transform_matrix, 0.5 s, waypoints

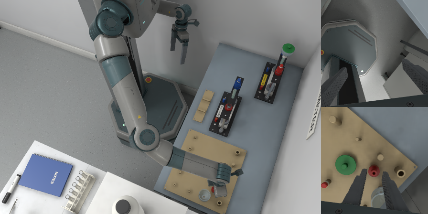R 653 -493 820, 1 0 -100, 51 -86 0, 36. L 200 116 837, 3 -39 -92, 71 -64 29, 128. Base. Camera 635 -850 2309, -24 38 -89, 91 41 -6
right matrix: 0.860 0.510 0.005 0.653 0.510 -0.860 0.005 -0.493 0.007 -0.001 -1.000 0.820; gripper: 0.036
left matrix: 0.707 0.707 0.031 0.200 0.661 -0.644 -0.385 0.116 -0.253 0.292 -0.922 0.837; gripper: 0.128
base: 0.000 0.000 0.000

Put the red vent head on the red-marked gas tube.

right matrix: 0.865 0.502 0.002 0.652 0.502 -0.865 0.002 -0.491 0.003 0.000 -1.000 0.798
left matrix: 0.707 0.707 0.031 0.200 0.661 -0.644 -0.384 0.116 -0.251 0.292 -0.923 0.837
